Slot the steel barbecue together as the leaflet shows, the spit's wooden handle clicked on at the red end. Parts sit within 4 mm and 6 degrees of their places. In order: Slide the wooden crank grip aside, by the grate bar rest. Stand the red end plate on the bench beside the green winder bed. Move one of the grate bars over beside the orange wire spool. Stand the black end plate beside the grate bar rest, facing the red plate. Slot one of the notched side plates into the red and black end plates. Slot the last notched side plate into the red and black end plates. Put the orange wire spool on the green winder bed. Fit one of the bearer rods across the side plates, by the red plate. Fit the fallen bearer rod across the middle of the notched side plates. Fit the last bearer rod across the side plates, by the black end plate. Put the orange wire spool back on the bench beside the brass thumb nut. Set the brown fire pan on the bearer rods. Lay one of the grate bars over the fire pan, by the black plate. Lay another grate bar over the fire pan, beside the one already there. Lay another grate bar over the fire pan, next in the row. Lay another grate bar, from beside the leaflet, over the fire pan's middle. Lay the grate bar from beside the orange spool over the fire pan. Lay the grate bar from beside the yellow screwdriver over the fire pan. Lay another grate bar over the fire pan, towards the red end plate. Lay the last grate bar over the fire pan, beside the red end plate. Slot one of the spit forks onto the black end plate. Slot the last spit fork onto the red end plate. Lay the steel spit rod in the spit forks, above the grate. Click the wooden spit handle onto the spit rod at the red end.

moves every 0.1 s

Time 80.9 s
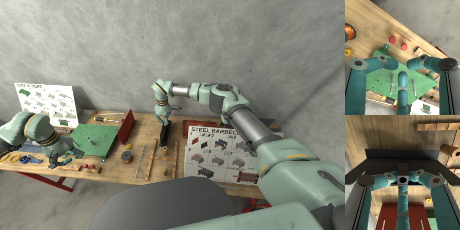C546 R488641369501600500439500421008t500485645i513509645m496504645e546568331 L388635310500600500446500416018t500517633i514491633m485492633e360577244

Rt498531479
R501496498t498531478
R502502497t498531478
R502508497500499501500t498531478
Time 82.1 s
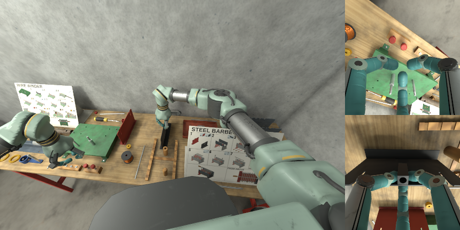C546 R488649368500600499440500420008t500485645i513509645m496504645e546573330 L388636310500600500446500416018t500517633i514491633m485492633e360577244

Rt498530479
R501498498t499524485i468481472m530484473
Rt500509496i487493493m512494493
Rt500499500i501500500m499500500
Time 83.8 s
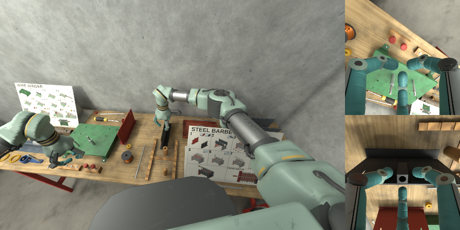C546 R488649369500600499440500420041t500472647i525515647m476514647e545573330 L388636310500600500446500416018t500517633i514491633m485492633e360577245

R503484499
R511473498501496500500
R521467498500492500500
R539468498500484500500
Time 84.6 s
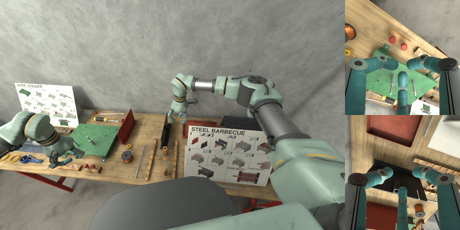C546 R513633368500600500473500404041t500472647i525514647m476514647e569560331 L388635310500600500446500416018t500517633i514491633m485492633e360577245

R566481497500473500500
R566484497499474500500
R566487497499475500500
R567492497500477500500
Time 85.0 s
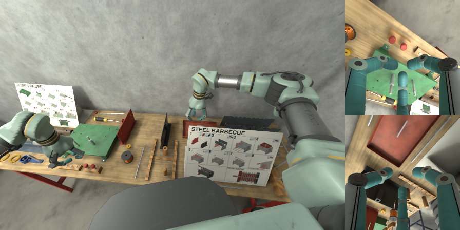C546 R536628367499600500505500400041t500472647i525514647m476514647e589555325 L387636310500600500446500416018t500517633i514491633m485492633e360577245

R568496498500478500500
R568501498500479499500
R568503498500480499500
R567504497500481500500
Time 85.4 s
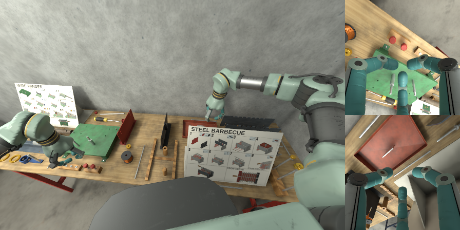C546 R559628367500600500530500404041t500472647i525514647m476514647e604553317 L387636310500600500446500416018t500517633i514491633m485492633e360577245

R567505497500482500500
R567506498500482500500
R567506498500482500500
R567505498500482500500
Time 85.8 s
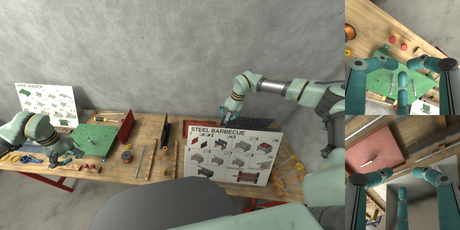C546 R583631366499600500550500413041t500472647i525514647m476514647e616553308 L387635310500600500446500416018t500517633i514491633m485492633e360577245

R567505498500482499500
R567505498501482499500
R567505497500481500500
R567505497500481500500
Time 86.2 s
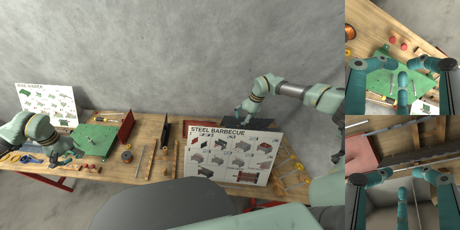C546 R607633366499600500568500426041t500472647i525514647m476514647e623554300 L387635310500600500446500416018t500517633i514491633m485492633e360577245

R565505498500482500500
R556504498501485499500
R544503498501488499500
R526501498500492499500
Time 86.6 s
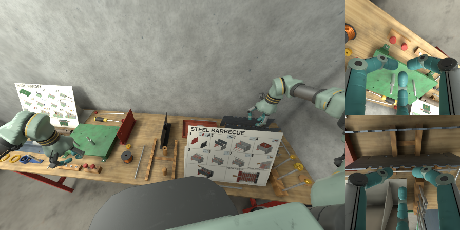C546 R625635365499600500579500439041t500472647i525514647m476514647e625556297 L387635310500600500446500416018t500517633i514491633m485492633e359577245

R511499498500496500500
R501498499
R499498499
hold
R499500499
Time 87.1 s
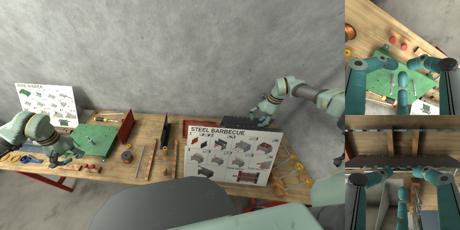C546 R627635365499600500581500441041t500472647i525514647m476514647e625556297 L387635310500600500446500416018t500517633i514491633m485492633e360577245

R499507499500500499500
R499516499
R499525499
R499529499
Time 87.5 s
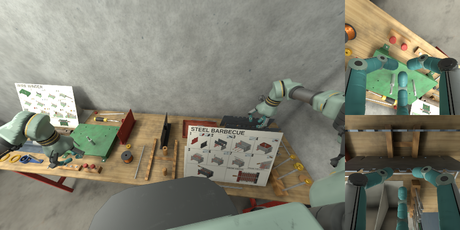C546 R627640365500600500581500441041t500472647i525514647m476514647e624558298 L387635310500600500446500416018t500517633i514491633m485492633e360577245

R499530499
R500529499
R500522498
R500515499
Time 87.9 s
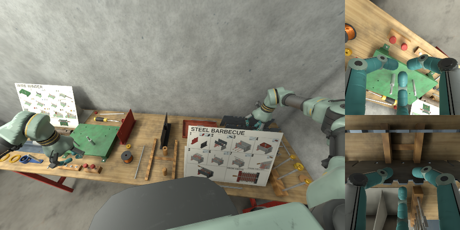C546 R627651365500600499581499441041t500472647i525514647m476514647e622564300 L387635310500600500446500416018t500517633i514491633m485492633e360577245

R499507499
hold
hold
hold
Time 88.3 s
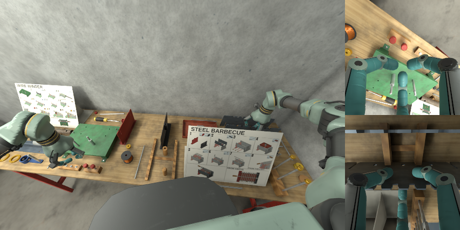C546 R627653366500600500581500441041t500472647i525514647m476514647e621565301 L387635310500600500446500416018t500517633i514491633m485492633e360577245

hold
hold
hold
R499498499
R498498499
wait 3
Rt500504500i496497500m503498500
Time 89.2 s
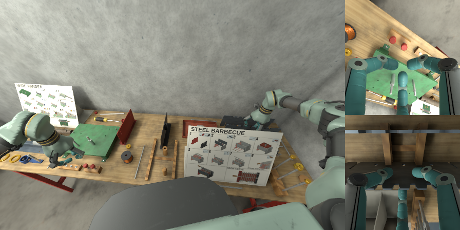C546 R627653366500600500581500441040t500472647i525514647m476514647e621565301 L387635310500600500446500416018t500517633i514491633m485492633e360577245

R500498498t500505500i495497500m504497500
Rt500505500i495497500
Rt500505500i495497500m504497500
Rt500505500i495497500m504498500
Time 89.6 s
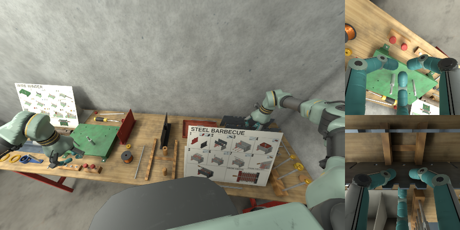C546 R627653365500600500581500441028t500479647i519511647m480511647e621565301 L387635310500600500446500416018t500517633i514491633m485492633e360577245

Rt500505500i495497500m504498500
Rt500505500i495497500m504498500
Rt500505500i495497500m504498500
Rt500505500i495497500m504498500
